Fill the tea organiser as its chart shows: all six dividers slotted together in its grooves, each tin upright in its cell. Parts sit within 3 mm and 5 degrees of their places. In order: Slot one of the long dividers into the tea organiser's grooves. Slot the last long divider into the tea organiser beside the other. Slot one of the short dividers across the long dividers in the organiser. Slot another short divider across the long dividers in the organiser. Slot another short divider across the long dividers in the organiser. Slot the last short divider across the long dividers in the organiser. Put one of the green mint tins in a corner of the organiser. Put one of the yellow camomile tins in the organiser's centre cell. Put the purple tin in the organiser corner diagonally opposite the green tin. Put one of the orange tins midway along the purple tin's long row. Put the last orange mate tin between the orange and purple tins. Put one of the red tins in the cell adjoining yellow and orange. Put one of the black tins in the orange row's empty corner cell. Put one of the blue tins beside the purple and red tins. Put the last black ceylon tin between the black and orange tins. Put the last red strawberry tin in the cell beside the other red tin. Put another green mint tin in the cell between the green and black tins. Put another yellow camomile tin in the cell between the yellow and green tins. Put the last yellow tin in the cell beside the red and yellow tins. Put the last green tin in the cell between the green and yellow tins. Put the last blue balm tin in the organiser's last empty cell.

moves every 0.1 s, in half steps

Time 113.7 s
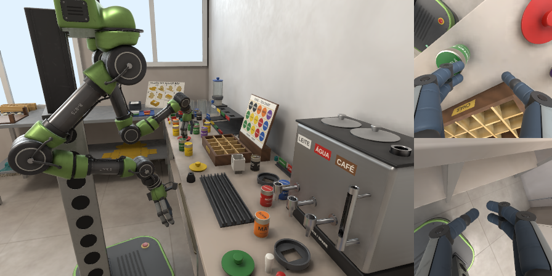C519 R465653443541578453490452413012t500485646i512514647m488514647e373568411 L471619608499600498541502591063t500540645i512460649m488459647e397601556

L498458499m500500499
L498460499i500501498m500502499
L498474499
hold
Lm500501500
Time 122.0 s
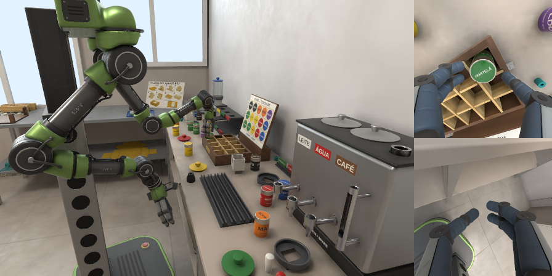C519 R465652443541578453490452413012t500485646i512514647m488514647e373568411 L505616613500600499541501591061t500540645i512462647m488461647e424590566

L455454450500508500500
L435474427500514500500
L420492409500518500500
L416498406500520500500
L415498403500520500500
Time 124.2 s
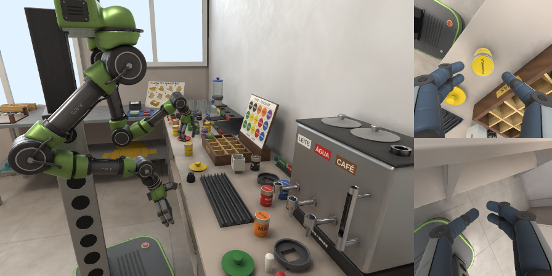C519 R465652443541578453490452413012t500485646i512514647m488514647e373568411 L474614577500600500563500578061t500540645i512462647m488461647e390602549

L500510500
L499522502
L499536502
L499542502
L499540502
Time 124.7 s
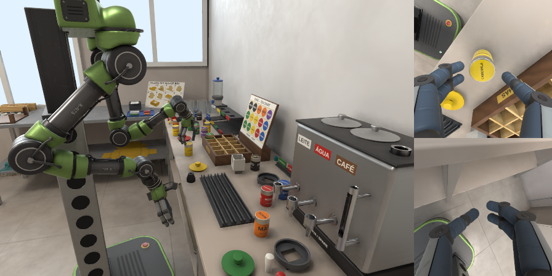C519 R465652443541578453490452413012t500485646i512514647m488514647e373568411 L474620578500600500563501578061t500540645i512462647m488461647e388602549

L500534500
L500520500
L498510499
hold
hold
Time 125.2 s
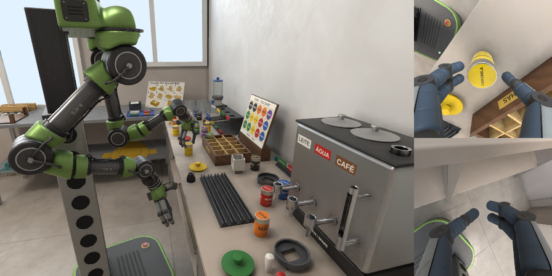C519 R465652443541578453490452413012t500485646i512514647m488514647e373568411 L474624577500600500563500578061t500540645i512462647m488461647e386602548

hold
L500502500t500496500i500504500m500504500
L500504500t500488500i500512500m500512500
L500506500t500488500i500512500m500512500
Lt500488500i500511500m500512500
Lt500497499i500503499m500503499
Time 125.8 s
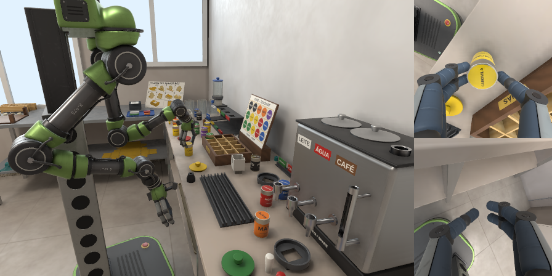C519 R465652443541578453490452413012t500485646i512514647m488514647e373568411 L474624577500600500563500578041t500530646i512471647m488471647e385602548

L499496502t500492498i500506498m500506498
L499482502t500486496i500511497m500510497
L500460500m500511497
L500432500t500485496i500513497m500512497
L503408500
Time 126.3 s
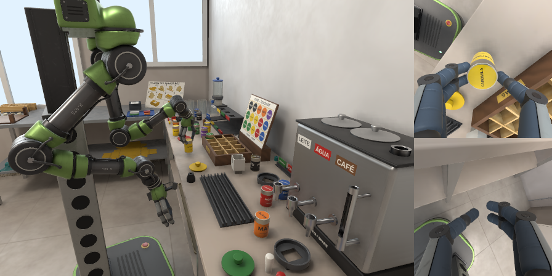C519 R465652443541578453490452413012t500485646i512514647m488514647e373568411 L474617578500600500563500578040t500529645i512472646m488472646e388602549

L518392503
L538394506
L573424512
L604458514
L626484518
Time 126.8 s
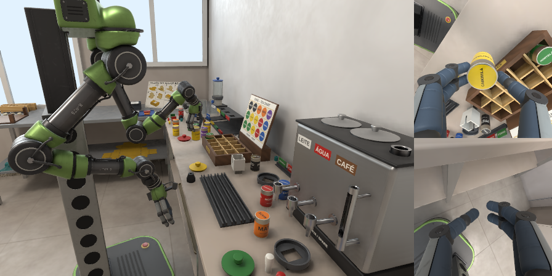C519 R465652443541578453490452413012t500485646i512514647m488514647e373568411 L488600580500600500563501578040t500529645i512472646m488472646e408598553

L632494520
L633498521
L632498523
L627498524
L617498524
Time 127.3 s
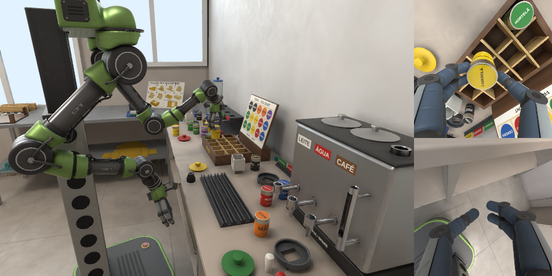C519 R465653443541578453490452413012t500485646i512514647m488514647e373568411 L516600585499600499563501578040t500529645i512472646m488472646e431588557

L592500520
L565500516
L536500509
L515498503
hold
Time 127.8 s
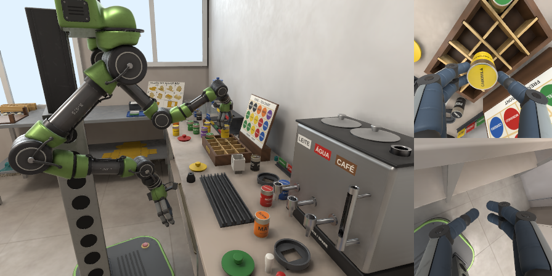C519 R465653443541578453490452413012t500485646i512514647m488514647e373568411 L528600587499600500563501578040t500529645i512472646m488472646e441581559

hold
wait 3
L496498499
hold
hold
hold
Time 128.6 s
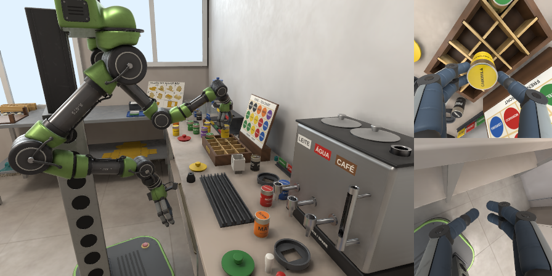C519 R465653443541578453490452413012t500485646i512514647m488514647e373568411 L528600587500600500563500578040t500529645i512472646m488472646e440581559

L497512500
L498528499502500501500
L498548499
L498562499
L497572500
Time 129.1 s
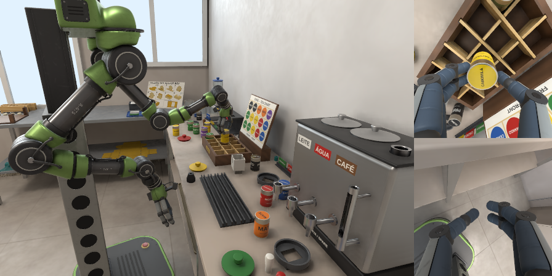C519 R465653443541578453490452413012t500485646i512514647m488514647e373568411 L528609587499600500563500578040t500529645i512472646m488472646e438583558

L497570500
L497564500
L498552499
L500536500
L498524499
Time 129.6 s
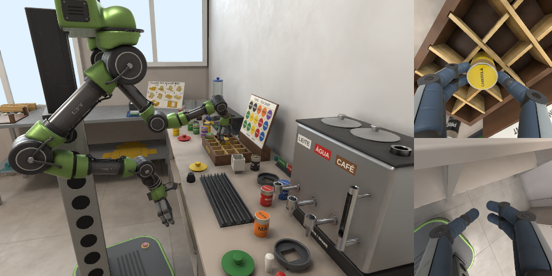C519 R465653443541578453490452413012t500485646i512514647m488514647e373568411 L528621587499600500563500578040t500529645i512472646m488472646e435585558

L498512499
hold
L497500500
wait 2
L498502499t500492498i500506499m500506499
Lt500499500i500500501m500500501
Lt500502500i500499500m500498500
L497500500t500503500i500497500m500497500
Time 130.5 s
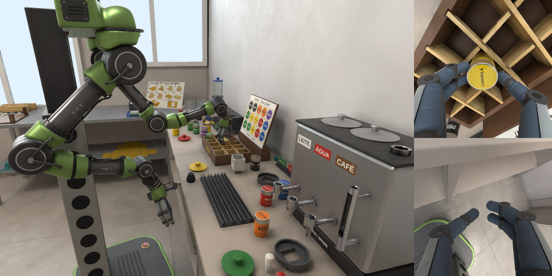C519 R465653443541578453490452413012t500485646i512514647m488514647e373568411 L528622587499600500563500578044t500531645i512470647m488470647e435585557

L497498500t500504500i500496500m500496500
L497494500t500508500i500492500m500493500
L498490499i500492500m500493500
L498488499
L498478499m500497500
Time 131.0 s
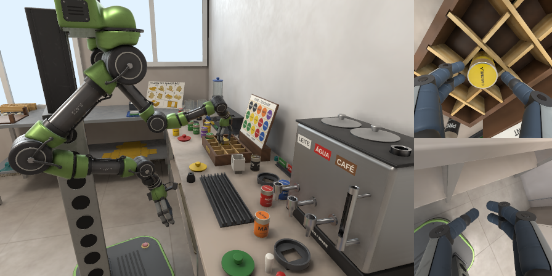C519 R465653443541578453490452413012t500485646i512514647m488514647e373568411 L528621587499600500563500578060t500539645i512462647m488462647e435585557

L498468503
L491452518
L480446537500498500500
L465458568500496500500
L452476596500492500500
